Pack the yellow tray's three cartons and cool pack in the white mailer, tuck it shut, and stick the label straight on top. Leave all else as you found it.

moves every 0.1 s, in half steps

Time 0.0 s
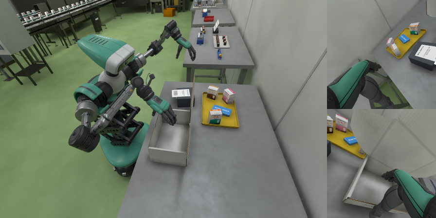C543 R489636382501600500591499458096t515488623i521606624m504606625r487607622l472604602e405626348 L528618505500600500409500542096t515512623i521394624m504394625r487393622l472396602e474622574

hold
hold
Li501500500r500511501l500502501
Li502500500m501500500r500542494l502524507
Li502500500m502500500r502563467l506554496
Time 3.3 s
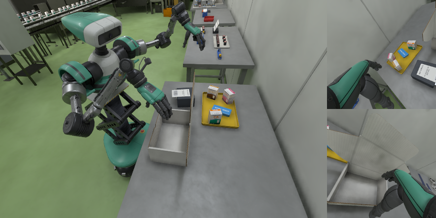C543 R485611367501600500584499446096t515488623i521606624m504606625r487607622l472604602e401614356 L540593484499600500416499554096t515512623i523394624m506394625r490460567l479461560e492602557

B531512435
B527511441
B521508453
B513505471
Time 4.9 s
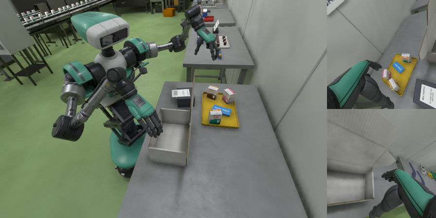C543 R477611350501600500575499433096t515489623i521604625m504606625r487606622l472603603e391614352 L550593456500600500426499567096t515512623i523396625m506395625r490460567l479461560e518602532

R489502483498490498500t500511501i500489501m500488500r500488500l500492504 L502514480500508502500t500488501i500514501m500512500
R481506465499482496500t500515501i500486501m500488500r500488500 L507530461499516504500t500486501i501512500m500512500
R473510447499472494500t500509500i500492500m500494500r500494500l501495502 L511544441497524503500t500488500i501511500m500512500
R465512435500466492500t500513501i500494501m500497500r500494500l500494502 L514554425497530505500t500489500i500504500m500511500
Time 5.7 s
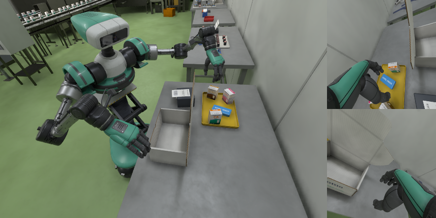C543 R465615327510600500595491471053t516518624i521584626m504589625r488589622l472591608e372618352 L555614429492600499457498590056t515488625i524416626m506416625r490460566l479461559e521611518

R462514428498462491500l501499501 L516560419497532505500t500492500i500504500m500505500r500500499l500500499
R462516428497462493500 L514562419497532505500t500503500i500499500m501500500r500500501l500500501
R464514431497460493500l500499500 L514562419495534505500i500499500
R464514429500460492500l500501500 L516562419495534505500i500499500
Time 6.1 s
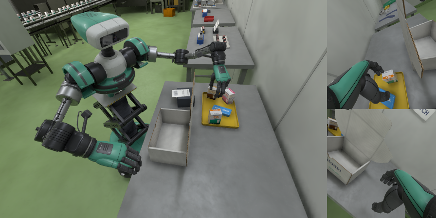C543 R457618312515599502599485498068t515506625i521588625m504588625r488589622l473588610e370618352 L557627412486599499481498598057t515489625i524417626m507417625r490460566l478461560e522615502

R464512429500462492500 L516560419497532505500
R464512431497464493500 L513550431497528505500
R466512433495464493500 L510540445497522503500l500500499
R473510447497470495500 L507522467498514502500
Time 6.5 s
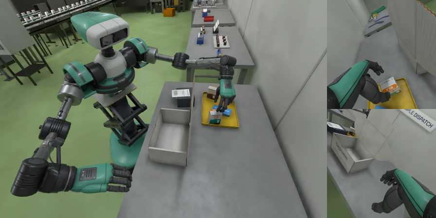C543 R450621297519598506595480524068t515505625i521588625m504588625r488589622l473589609e378613351 L560637398482598501499499600058t515490625i524417626m507416625r490460566l478461560e519613484

R483506466499480496500 L503508486498506500500
R489502483498490498500 L500502498
hold
hold
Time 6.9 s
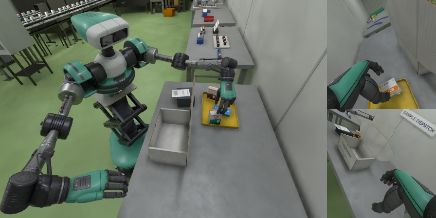C543 R448622294520598507593479531068t515505625i521588625m504588625r488589622l473589609e384607350 L560638397482598500501500600058t515490625i524417626m507416625r490460566l478461559e518612481

hold
L500508502
L499522506500498500500
L498540508
L499550506500496500500t500497500i500502500m500503500
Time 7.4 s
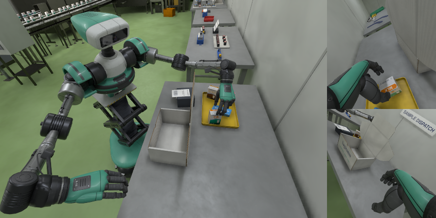C543 R448622294520598507593479530068t515505625i521588625m504588625r488589622l473589609e384608350 L560643398483598500500500600058t515490625i524417626m507416625r490460566l478461559e518615483

L499552504t500495500i500505500m500505500
L500546502
L500532502t500496500i500502500r500500499
L500518500t500499500i500501500
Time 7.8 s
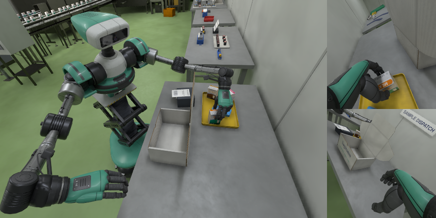C543 R448622294520598507593479530068t515505625i521588625m504588625r488589622l473589609e384608350 L560652398482598500499500600049t515485625i524421626m507421625r490460566l478461559e517620485

L500506500
hold
R500500500
L500500502t500498500i500503500m500503500
